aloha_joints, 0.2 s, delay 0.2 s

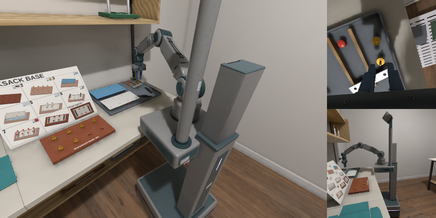R joints 13 61 11 61 -11 58 4, 723 -80 61, 1 1 -100, -9 -100 -1, 21. Torso joints 553. Base. Camera -375 513 593, 64 -53 -56, -59 -80 8
[0.221, 1.063, 0.200, 1.072, -0.193, 1.019, 0.073, 0.19, 0.553, 0.000, 0.000, 0.000]

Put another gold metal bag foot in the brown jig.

[0.210, 1.103, 0.190, 1.072, -0.201, 0.983, 0.075, 0.19, 0.553, 0.000, 0.000, 0.000]
